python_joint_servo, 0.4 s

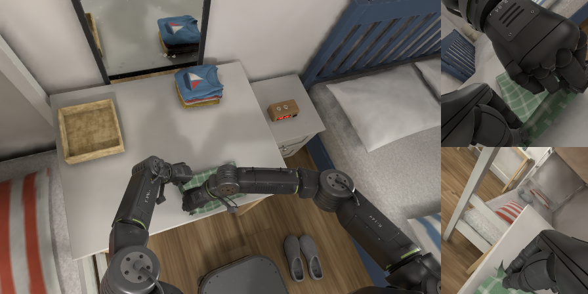R joints 69 0 -89 68 89 -48 -30, 476 179 853, -2 3 -100, -1 100 3, 0, tips 11 31 106, 15 42 105, 6 42 105, -9 36 47, -18 35 43. L joints 91 34 -125 65 -29 52 91, 568 184 852, -2 1 -100, -1 100 1, 0, tips 13 -29 105, 15 -41 105, 6 -39 104, -9 -36 47, -18 -36 43. Torso joints 722. Base. Camera 339 274 1748, 32 -27 -91, -35 -93 15
right.servo_j([1.203, 0.002, -1.549, 1.178, 1.557, -0.841, -0.529])
right.gripper.move(0.000)
right.move_thumb(0.011, 0.031, 0.106)
right.move_index(0.015, 0.042, 0.105)
right.move_middle(0.006, 0.042, 0.105)
right.move_ring(-0.009, 0.036, 0.047)
right.move_little(-0.018, 0.035, 0.043)
left.servo_j([1.593, 0.597, -2.186, 1.133, -0.515, 0.900, 1.596])
left.gripper.move(0.000)
left.move_thumb(0.013, -0.029, 0.105)
left.move_index(0.015, -0.041, 0.105)
left.move_middle(0.006, -0.039, 0.104)
left.move_ring(-0.009, -0.036, 0.047)
left.move_little(-0.018, -0.036, 0.043)
torso.move(0.722)
base.move(0.000, 0.000, 0.000)

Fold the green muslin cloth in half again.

right.servo_j([1.200, 0.016, -1.540, 1.193, 1.565, -0.836, -0.537])
right.move_thumb(0.015, 0.059, 0.094)
right.move_index(0.017, 0.029, 0.100)
right.move_middle(0.004, 0.032, 0.099)
right.move_ring(-0.009, 0.036, 0.046)
left.servo_j([1.603, 0.591, -2.189, 1.139, -0.519, 0.898, 1.609])
left.move_thumb(0.015, -0.052, 0.095)
left.move_index(0.017, -0.029, 0.100)
left.move_middle(0.004, -0.033, 0.100)
left.move_ring(-0.009, -0.035, 0.047)
